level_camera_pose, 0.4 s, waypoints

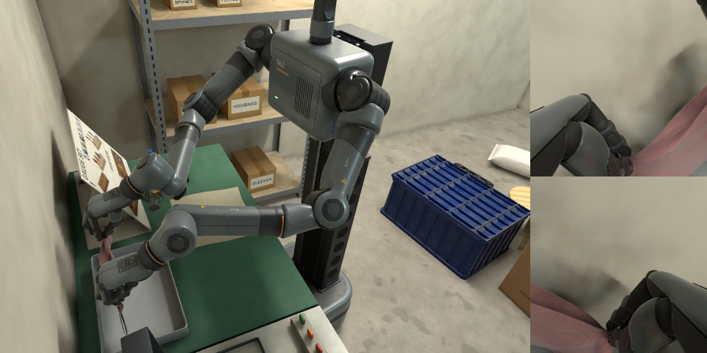R -386 739 679, -26 96 -12, -89 -29 -35, 0, tips 15 38 122, 24 49 124, 6 50 122, -14 43 56. L -298 738 497, -26 96 -12, 89 28 36, 0, tips 17 -30 123, 23 -45 123, 6 -42 121, -14 -43 56. Base. Camera 915, 3 62 79, 100 -5 0
R404685420474596488411471465000t500500500i500500500m500500500r500500500 L425684374474596488589528536000t500500500i500500500m500500500r500500500 B500500500

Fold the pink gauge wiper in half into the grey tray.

R396693416473595487411470466000t503516494i499488495m500497499r500499501 L418693371473596487589529535000t502485495i499507497m500504498
